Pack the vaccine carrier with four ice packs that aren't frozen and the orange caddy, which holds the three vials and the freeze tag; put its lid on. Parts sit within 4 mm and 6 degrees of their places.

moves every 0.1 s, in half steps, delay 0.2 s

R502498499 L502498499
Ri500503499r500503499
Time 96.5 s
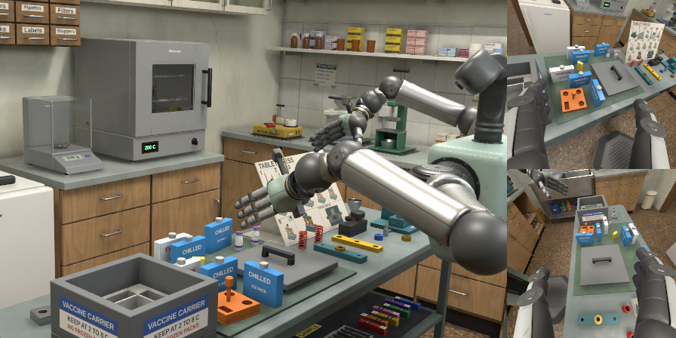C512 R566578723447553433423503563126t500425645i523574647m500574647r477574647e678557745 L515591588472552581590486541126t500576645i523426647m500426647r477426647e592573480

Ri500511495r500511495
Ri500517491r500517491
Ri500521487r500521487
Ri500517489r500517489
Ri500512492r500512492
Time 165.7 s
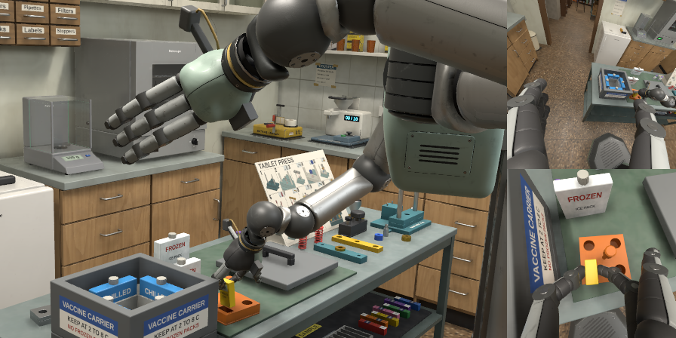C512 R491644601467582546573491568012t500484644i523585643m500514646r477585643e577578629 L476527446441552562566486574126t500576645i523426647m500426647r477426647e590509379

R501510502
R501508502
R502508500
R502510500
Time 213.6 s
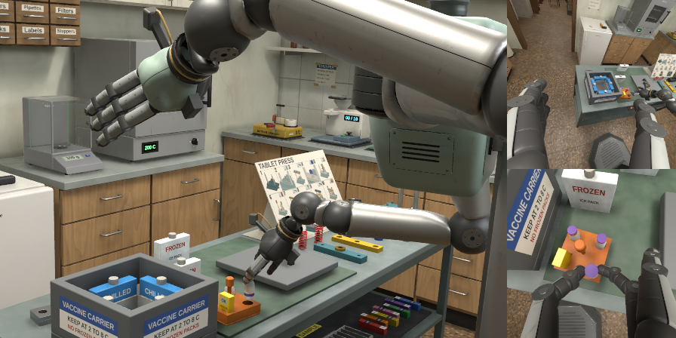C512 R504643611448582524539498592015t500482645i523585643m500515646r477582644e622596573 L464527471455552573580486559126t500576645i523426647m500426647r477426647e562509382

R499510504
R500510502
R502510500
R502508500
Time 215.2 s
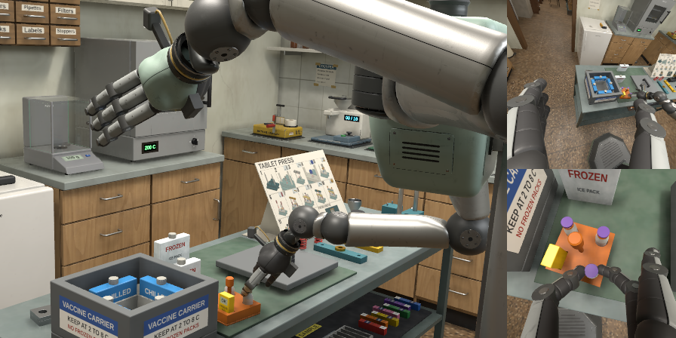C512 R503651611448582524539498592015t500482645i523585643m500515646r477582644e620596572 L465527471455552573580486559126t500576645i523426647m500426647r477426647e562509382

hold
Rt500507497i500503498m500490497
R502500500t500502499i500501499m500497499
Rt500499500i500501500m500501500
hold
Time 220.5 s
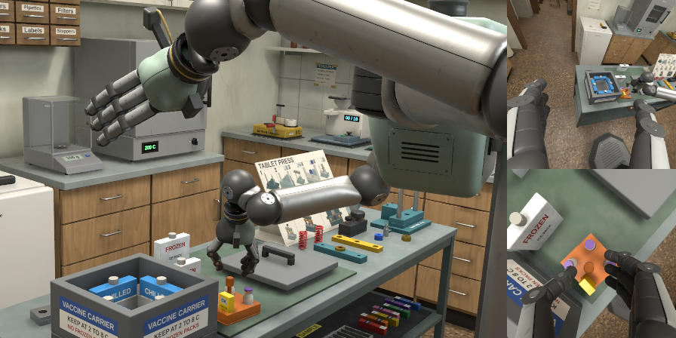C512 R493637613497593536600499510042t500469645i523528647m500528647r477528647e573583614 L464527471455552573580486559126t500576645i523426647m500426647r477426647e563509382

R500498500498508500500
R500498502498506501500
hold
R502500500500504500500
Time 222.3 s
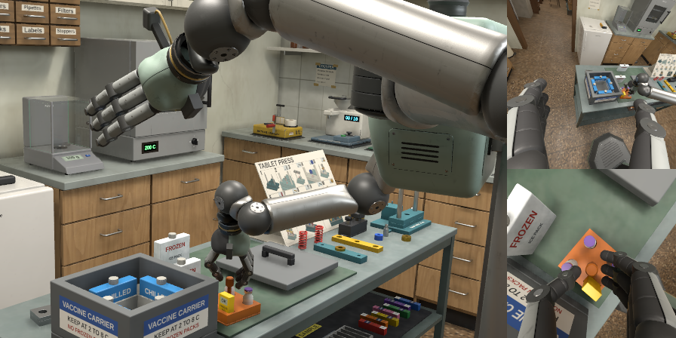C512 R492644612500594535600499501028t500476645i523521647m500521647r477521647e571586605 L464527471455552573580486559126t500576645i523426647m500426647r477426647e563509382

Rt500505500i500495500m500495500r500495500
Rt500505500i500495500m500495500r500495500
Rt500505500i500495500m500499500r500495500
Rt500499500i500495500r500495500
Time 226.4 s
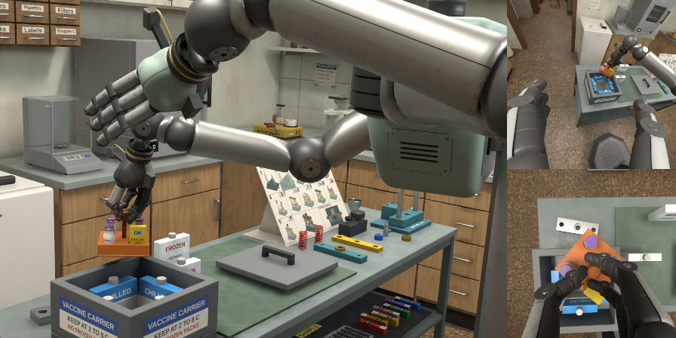C512 R430602595474594523554494584014t500487644i523499643m500519648r477499643e534564587 L464527471455552573580486559126t500576645i523426647m500426647r477426647e563509382

R518496467500464500500
R527498463500464500500
R532498462502464500500
R536498463502464500500
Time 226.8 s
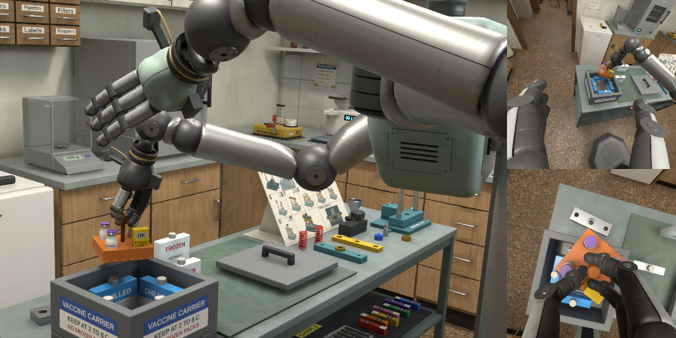C512 R432602588469594516529493596014t500486644i523499643m500519647r477499643e537568584 L464527471455552573580486559126t500576645i523426647m500426647r477426647e563509382

R535502465502466500500
R533508467500466500500
R530514470500470498500
R524522477502478499500
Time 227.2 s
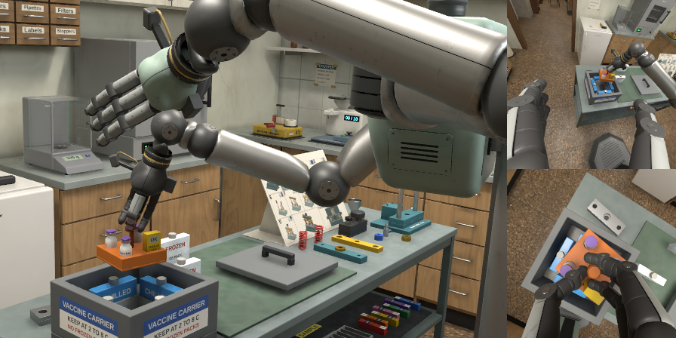C512 R438602580465593509505492600014t500486644i523499643m500519647r477499643e544575580 L464527471455552573580486559126t500576645i523426647m500426647r477426647e563509382

R516524485500486500500
R508514494
R504502499500498500500
hold
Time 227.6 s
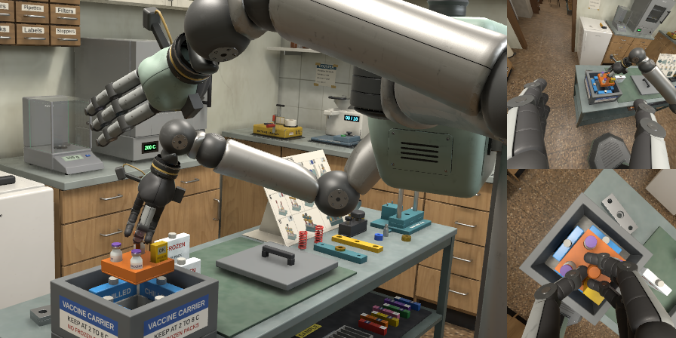C512 R442608574465594503487492599014t500486644i523499643m500519647r477499643e549579577 L464527471455552573580486559126t500576645i523426647m500426647r477426647e563509382

Rt500510497i500500501m500481493
hold
hold
hold
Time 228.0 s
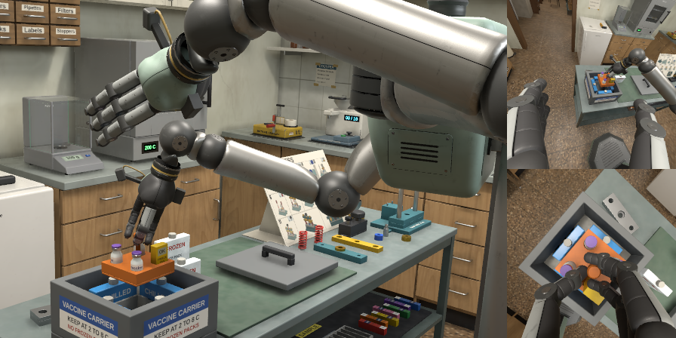C512 R442608574465594503486491599014t500486644i523499643m500518647r477499643e549580577 L464527471455552573580486559126t500576645i523426647m500426647r477426647e563509382

R500514498498500500500
R498536493496498499500e497496503
R499558494496498499500e501500513
R500572498e507504520
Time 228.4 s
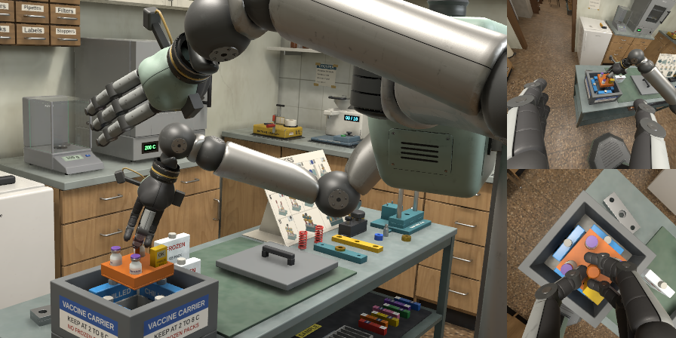C512 R442610573465594502486492599014t500486645i523499644m500518647r477499643e549580576 L464527471455552573580486559126t500576645i523426647m500426647r477426647e563509382

R504570501
R504556501
R504544501500500502500
R504534501
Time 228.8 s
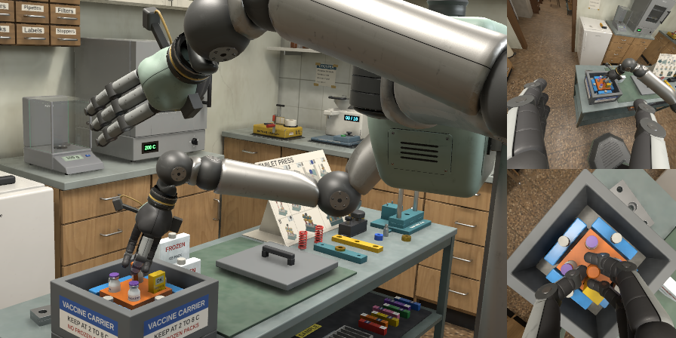C512 R442626573466594501485494599014t500486645i523499644m500518647r477499643e550580580 L464527471455552573580486559126t500576645i523426647m500426647r477426647e563509382

R502538500
R502544500t500512495i500499499m500481492r500499500
R502544500
R504534501
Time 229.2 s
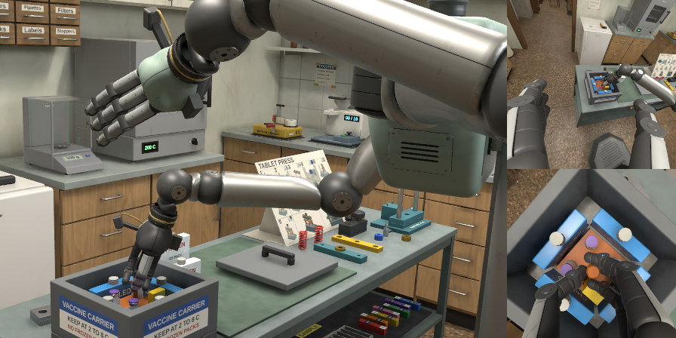C512 R442635573466594501486494599014t500486645i523499644m500518647r477499643e551581581 L465527471455552573580486559126t500576645i523426647m500426647r477426647e563509382

R504518501
hold
R504500501
hold
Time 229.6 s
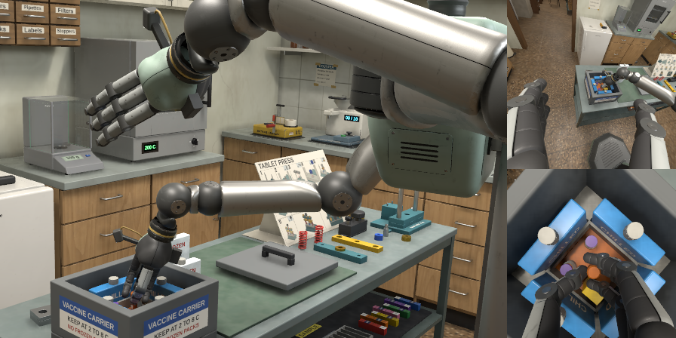C512 R442642573465594501486494599014t500486645i523498643m500518647r477498643e551581582 L464527471455552573580486559126t500576645i523426647m500426647r477426647e563509382

Rt500508497m500485494
Rt500503499m500495498
Rt500499500m500501500
Ri500501500r500501500
Rt500499500i500502500r500502500
R502498500t500499500m500501500
Rt500497500i500504501m500503500r500504501
Rt500492500i500511502m500506499r500511502
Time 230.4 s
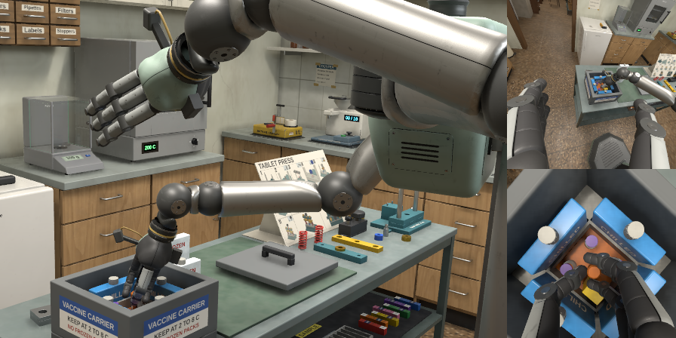C512 R442642573466594501486494599018t500485645i523499643m500520648r477499643e551581582 L464527471455552573580486559126t500576645i523426647m500426647r477426647e563509382

Rt500489500i500519503m500508499r500519503
Rt500488500i500519503m500509500r500522503
Rt500490500i500519502m500508500r500519502
Rt500494500i500513501m500504500
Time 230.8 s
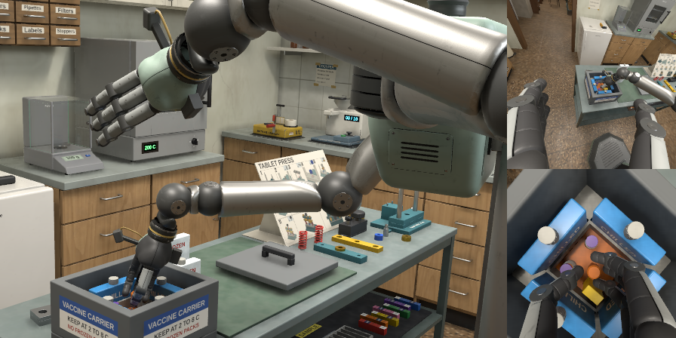C512 R442642573466594501486494599031t500477645i523511645m500526647r477512645e551581582 L464527471455552573580486559126t500576645i523426647m500426647r477426647e563509382

Rt500498500m500501500
Rm500499500r500503500
Rm500498500
Ri500501500m500497500
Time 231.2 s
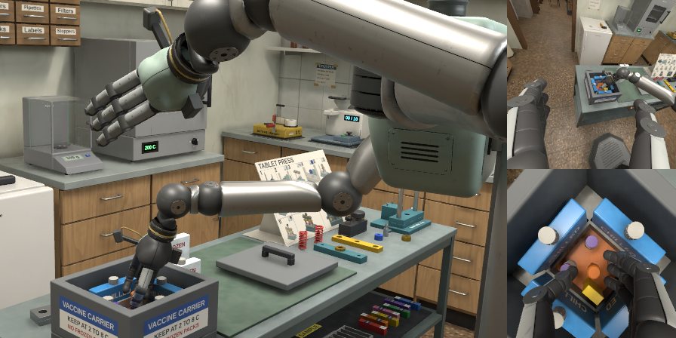C512 R442642573466594501486494599043t500470645i523527647m500531647r477527646e551581582 L464527471455552573580486559126t500576645i523426647m500426647r477426647e563509382

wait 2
R504494501
R503478503
R505458505
R511436513500502502500
R521426526499506504500
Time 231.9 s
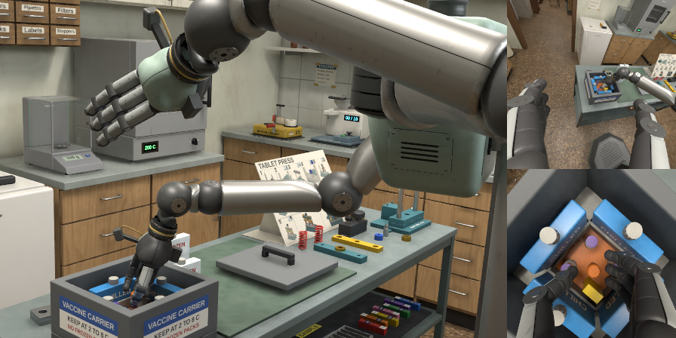C512 R442640573465594501486494599041t500470645i523528647m500529647r477528646e552581582 L464527471455552573580486559126t500576645i523426647m500426647r477426647e563509382

R538436548499510506500
R553458569498514508500
R563482581498516510500
R563500581498516510500e562530517
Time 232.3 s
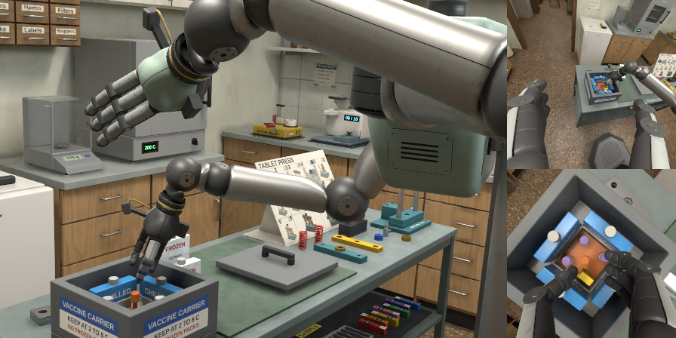C512 R446626578463593502490494599041t500470645i523528647m500529647r477528646e556584581 L464527471456552573580486559126t500576645i523426647m500426647r477426647e563509382

R562510583500516510500
R564512584500518510500
R564510582500518510500
R564508582501516513500
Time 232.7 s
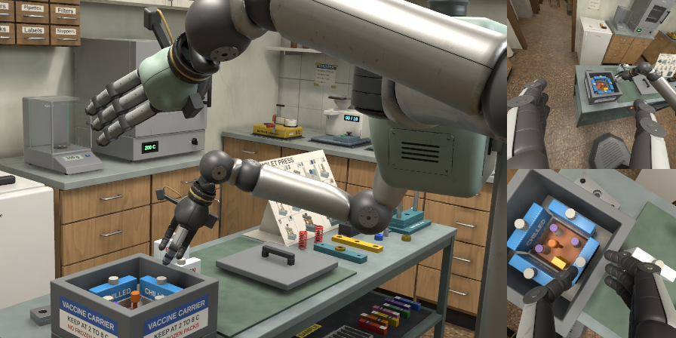C512 R458625596456590505502496600041t500470645i523528647m500529647r477528646e571591584 L465527471455552573580486559126t500576645i523426647m500426647r477426647e563509382

R564510584501516513500
R562510583502516511500e554510505
R562510583502518511500e551508508
R564512584502518511500e550506504
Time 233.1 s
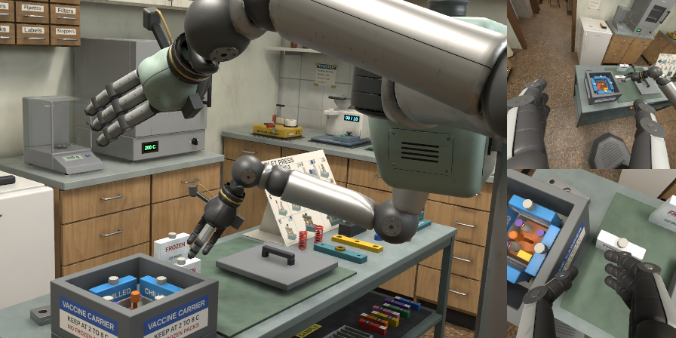C512 R472627614449585510516497599041t500470645i523528647m500529647r477528646e585596584 L465527471456552573580486559126t500576645i523426647m500426647r477426647e563509382

R563510581502516511500e545504501
R564510584503516511500
R564510584503516511500
R566510584503518511500
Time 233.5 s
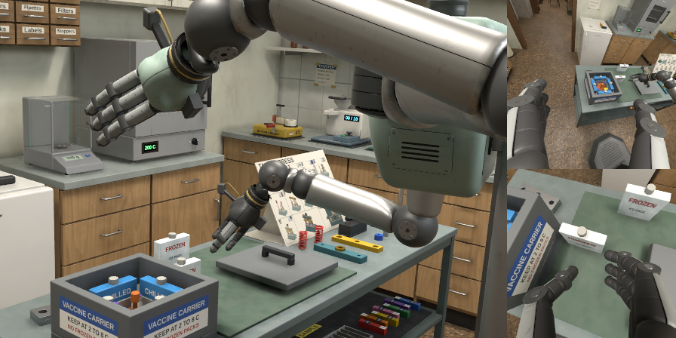C512 R485630633444581518528498596041t500470645i523528647m500529647r477528646e595597584 L464527471456552573580486559126t500576645i523426647m500426647r477426647e562509382

R563510581503518511500e537500507
R563510581504516509500e536498513
R566512584504516509500e532498512
R564512582505516512500e529498509
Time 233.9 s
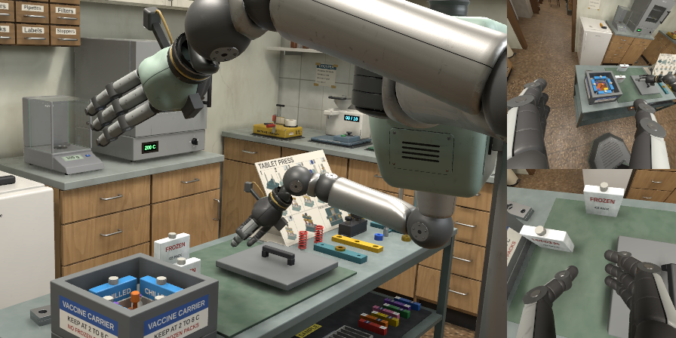C512 R498632651441576527541499591040t500470645i523528647m500529647r477528646e604597584 L465527471455552573580486559126t500576645i523426647m500426647r477426647e562509382

R566512584505518512500e528496511
R564512582506518510500
R562518577506516508500
R555526569504514507500
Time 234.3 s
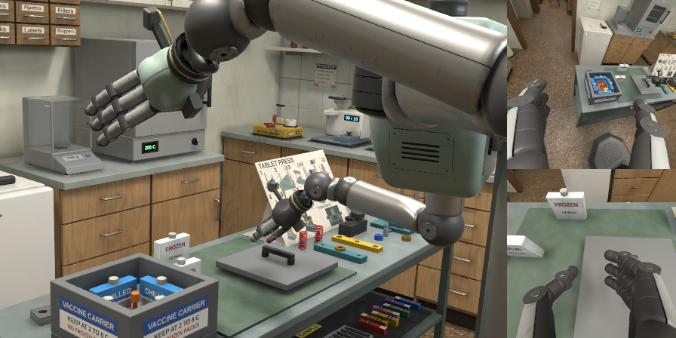C512 R512635670439570537552500585040t500470645i523528647m500529647r477528646e610597587 L464527471455552573580486559126t500576645i523426647m500426647r477426647e562509382

R541532551502510507500
R524534528503506505500
R510522511
hold
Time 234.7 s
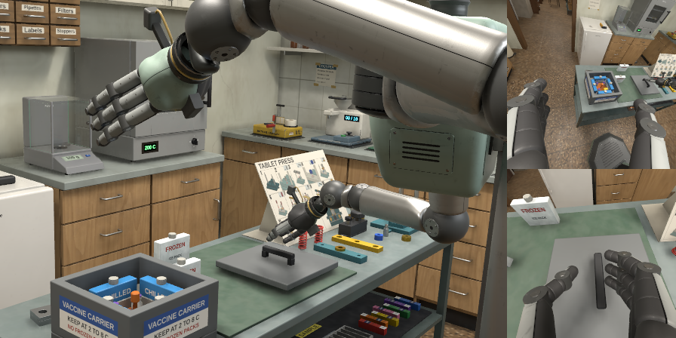C512 R523641685439566545560501580040t500470645i523528647m500529647r477528646e613596590 L465527472455552573580486559126t500576645i523426647m500426647r477426647e562509382

hold
hold
hold
hold
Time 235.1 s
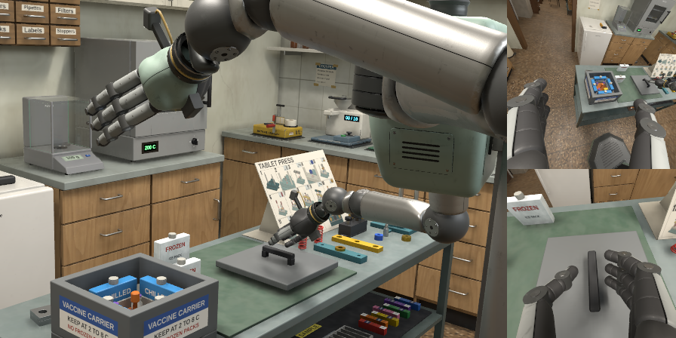C512 R524644686439565546561501579040t500470645i523528647m500529647r477528646e613596590 L465527471455552573580486559126t500576645i523426647m500426647r477426647e562509382

R504512501t500504500i500497500m500496500r500497500
R504526499t500506500i500495500m500494500r500495500
R504528499
R504522499500502500500t500505500i500495500m500494500r500495500
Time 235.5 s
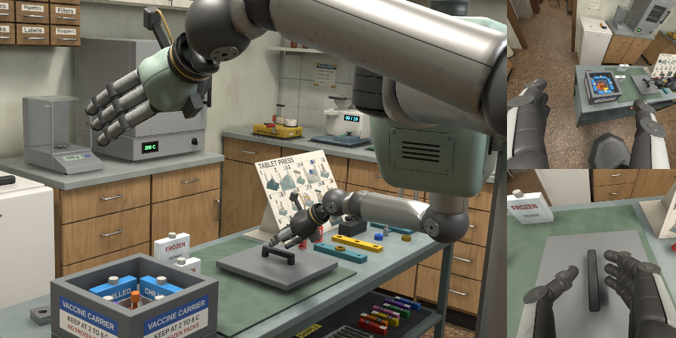C512 R524646686439565546561501579038t500472645i523527647m500527647r477526646e613596590 L465527471455552573580486559126t500576645i523426647m500426647r477426647e562509382

R504520499t500505500i500495500m500494500r500495500
R502516500t500505500i500495500m500494500r500495500
R502512500t500505500i500495500m500494500r500495500
R502508500t500505500i500495500m500494500r500495500
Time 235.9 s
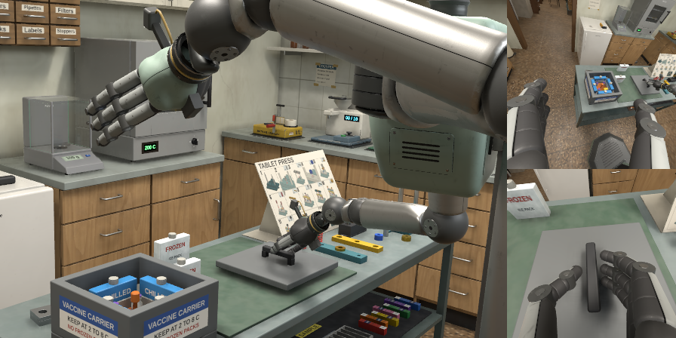C512 R524651686440565547562501579025t500478645i523521647m500520647r477521646e612596589 L465527472455552573580486559126t500576645i523426647m500426647r477426647e562509382

Rt500505500i500495500m500494500r500495500
Rt500505500i500495500m500499499r500495500
Rt500501500i500495500r500495500
Ri500495500r500495500
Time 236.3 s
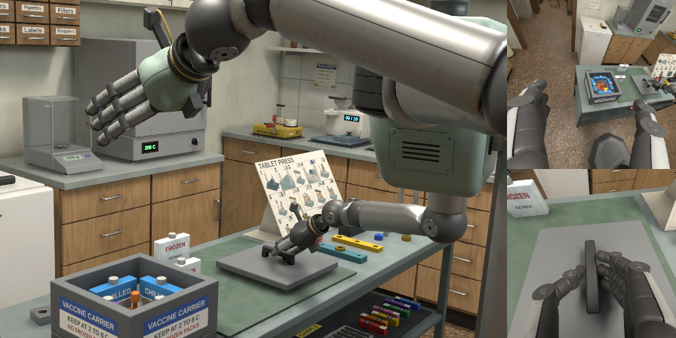C512 R524652686440565547562501579015t500482645i523515647m500515648r477515646e612596590 L465527472455552573580486559126t500576645i523426647m500426647r477426647e562509382

R502500500i500495500r500495500
Ri500495500r500495500
Ri500495500m500499500r500495500
Ri500495500r500495500
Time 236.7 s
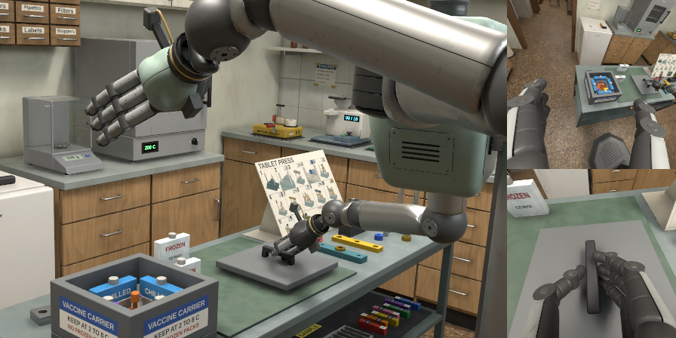C512 R524652686440565547562501579016t500483645i523510647m500517647r477510647e612596590 L465527471455552573580486559126t500576645i523426647m500426647r477426647e562509382

Rt500512495i500495497m500494498r500495497
Rt500523489i500491495m500488496r500490495
Rt500530483i500488493m500484493r500486492
Rt500528485
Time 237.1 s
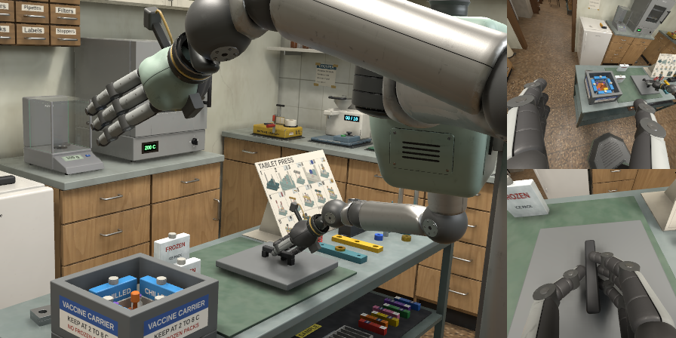C512 R524653686440565547562501579014t500484645i523504645m500516647r477507647e612596590 L465527471455552573580486559126t500576645i523426647m500426647r477426647e562509382

R502484500m500482492r500486493
R502460499t500525486i500498499m500480492
R496432491500496500500
R486412480500492500500m500479492e514498503
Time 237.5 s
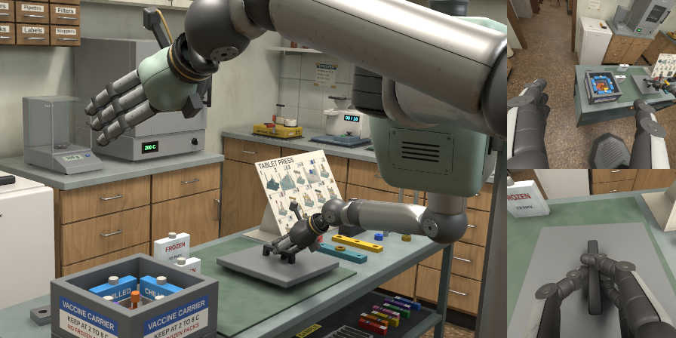C512 R524651686440565547562501579012t500488643i523494640m500518646r477506645e612596589 L464527472455552573580486559126t500576645i523426647m500426647r477426647e562509382

R476408465501486502500
R463418448501478502500
R454434435500474500500
R445446429500470500500
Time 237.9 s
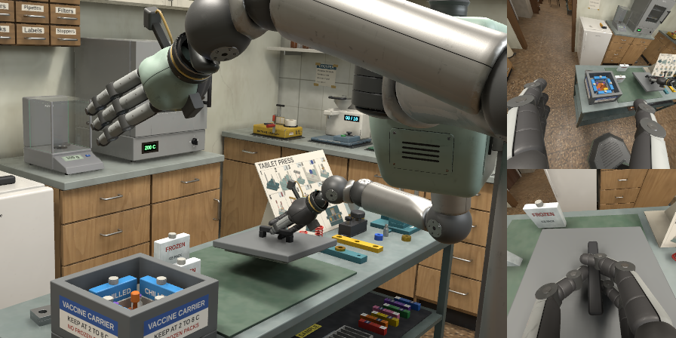C512 R521635682437564543557500582012t500488643i523493640m500518647r477506645e614596589 L465527472455552573580486559126t500576645i523426647m500426647r477426647e562509382

R442458424500468502500
R439466419501466502500
R438476417500466502500
R437478419500466502500t500523487m500478491r500488495
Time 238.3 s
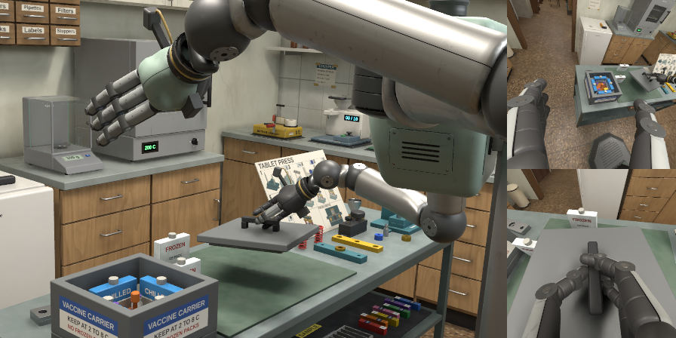C512 R508622664428564527535500594012t500488643i523493640m500518647r477506645e612596590 L464527472455552573580486559126t500576645i523426647m500426647r477426647e562509382

R441478420500468502500
R441478420500468502500
R440478417500466502500
R439478419500466502500
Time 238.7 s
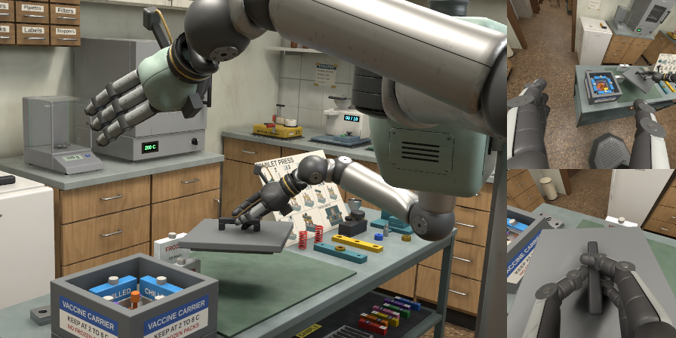C512 R494618645423563508511500599012t500488643i523493640m500518647r477506645e606596593 L464527472455552573580486559126t500576645i523426647m500426647r477426647e562509382

R441478420500468502500
R440478417500466500500
R439476419501466502500e451484533
R441476422500468502500e458478545
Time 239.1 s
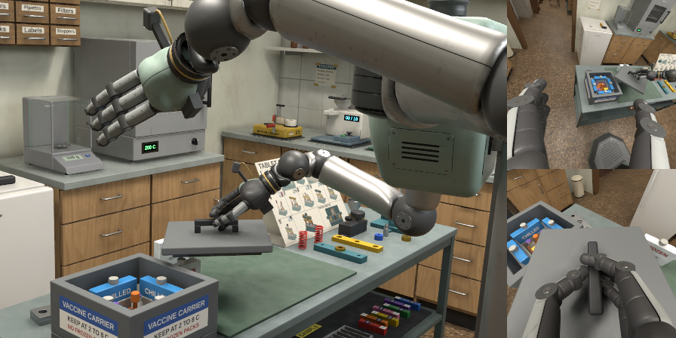C512 R480614626423562489486500599012t500488643i523493640m500518647r477506645e597595597 L464527472455552573580486559126t500576645i523426647m500426647r477426647e562509382

R441478420500466502500e456472553
R441476420500466502500e448468553
R443478422500468502500e439466541
R441478420500468502500e426464525
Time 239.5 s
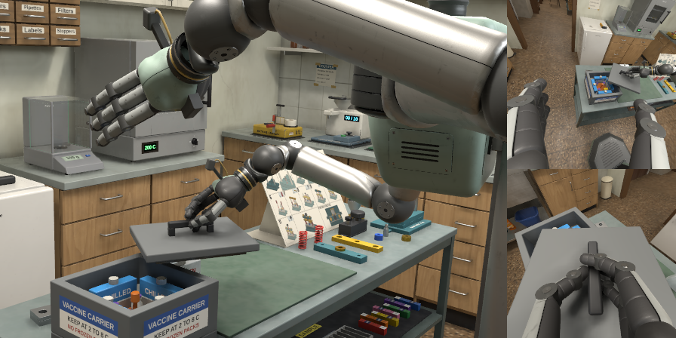C512 R467609608427562470461499592012t500488643i523493640m500518647r477506645e587590606 L464527471455552573580486559126t500576645i523426647m500426647r477426647e563509382

R440482417500466502500e423458522
R440486417500466502500e417456513
R443498422500468502500
R446512427500470502500m500477490
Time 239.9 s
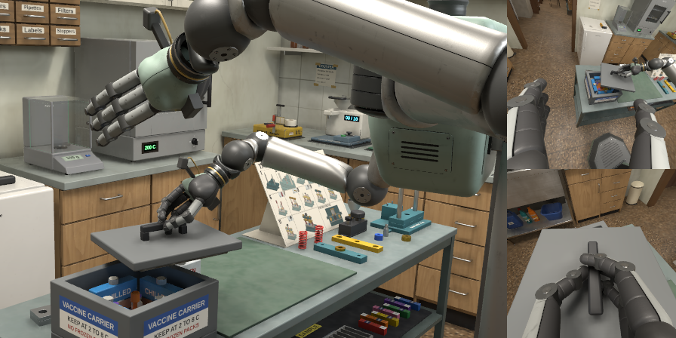C512 R455606592436562455442499581012t500488643i523493640m500518647r477506645e572582612 L464527471455552573580486559126t500576645i523426647m500426647r477426647e563509382

R458526443500478500500
R478536470500488500500
R495534488
R502514499
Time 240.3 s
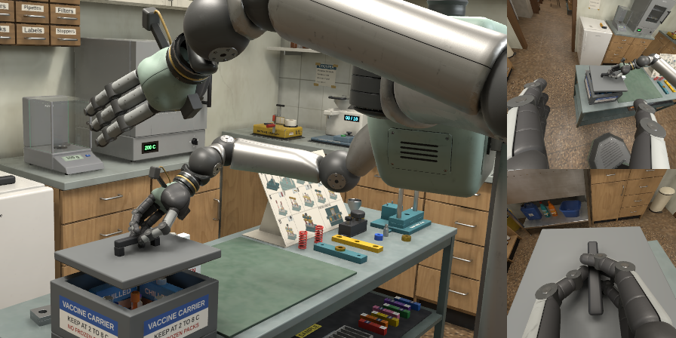C512 R444609576447561442425499567011t500488643i523493640m500518646r477506645e555574610 L464527471455552573580486559126t500576645i523426647m500426647r477426647e563509382

hold
hold
hold
hold
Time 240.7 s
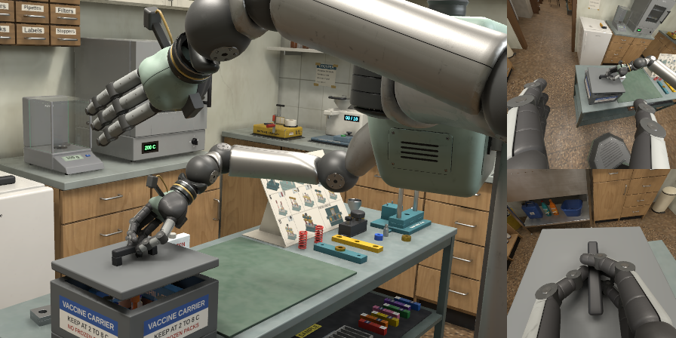C512 R443614574448561441424499565011t500488643i523493640m500518646r477506645e554574609 L465527472455552573580486559126t500576645i523426647m500426647r477426647e563509382

hold
hold
Rt500523488r500489496
hold
hold
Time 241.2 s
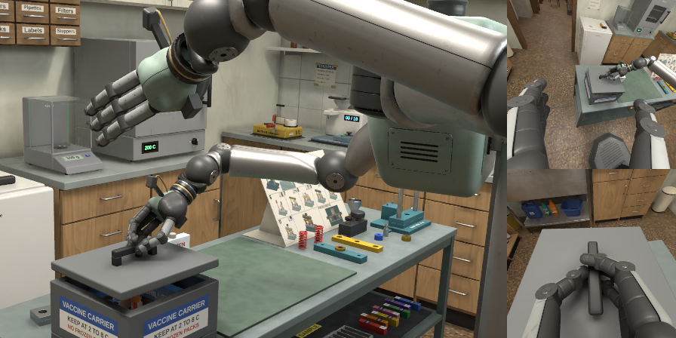C512 R443614574448561441424499565011t500488643i523493640m500518646r477506645e554574609 L464527471455552573580486559126t500576645i523426647m500426647r477426647e563509382

R504496501
R504494501
hold
hold
hold
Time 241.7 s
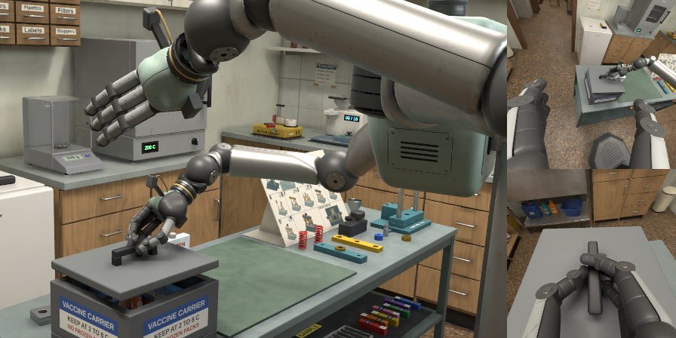C512 R443614574448561441424499565012t500488644i523493640m500518646r477506645e554574609 L464527471455552573580486559126t500576645i523426647m500426647r477426647e563509382

R504498501500498502500m500476489
hold
R504498501500498500500
R504498501500498500500
R504498501500498502500
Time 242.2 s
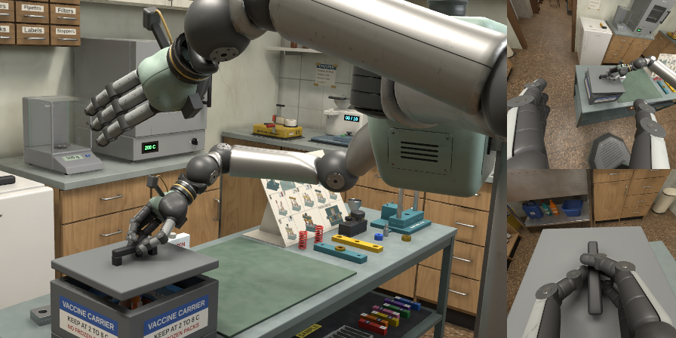C512 R443614574448561440424498565011t500488644i523493640m500517646r477506645e554574609 L464527471455552573580486559126t500576645i523426647m500426647r477426647e563509382

R506498501500498502500
R506498501500498502500
R504498501500496502500
hold
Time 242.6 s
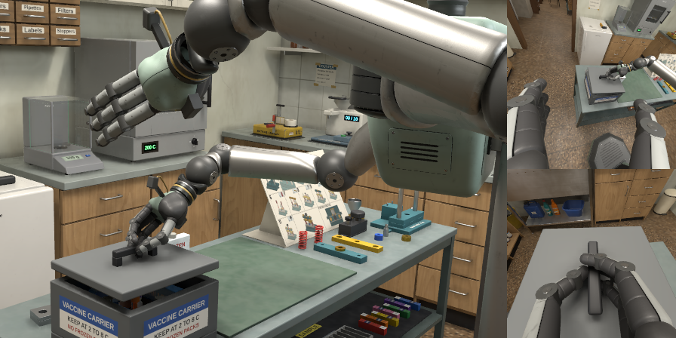C512 R443614574449561439423498564012t500488644i523493640m500517646r477505645e553573609 L464527471455552573580486559126t500576645i523426647m500426647r477426647e563509382

R504498501
R506500501501498502500
hold
R503498503500498502500
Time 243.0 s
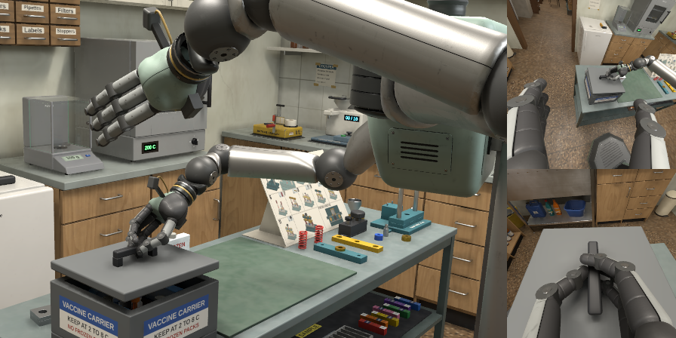C512 R443615574449560438422498562012t500488644i523493640m500517646r477505645e553573609 L464527471455552573580486559126t500576645i523426647m500426647r477426647e563509382

R504498501
R504498501500498500500
R504498501500496500500
R504498501500496502500
